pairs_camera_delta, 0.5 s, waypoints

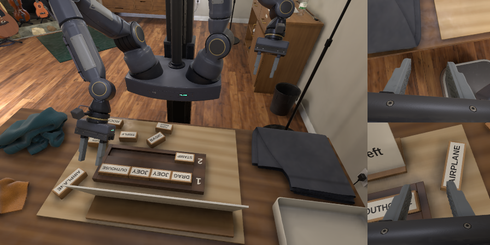R -297 117 665, -20 98 5, -96 -20 19, 50. L 304 -188 799, -20 95 23, -93 -26 26, 50. Base. Camera 629, 2 -73 -68

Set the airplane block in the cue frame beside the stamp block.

R: position x=-44 y=+8 z=-5 rotation rx=+2.2 ry=+12.1 rz=+9.6 | L: position x=+0 y=+0 z=+0 rotation rx=+0.0 ry=+0.0 rz=+0.1 | base forward=+0 left=+0 turn_left=+0.0
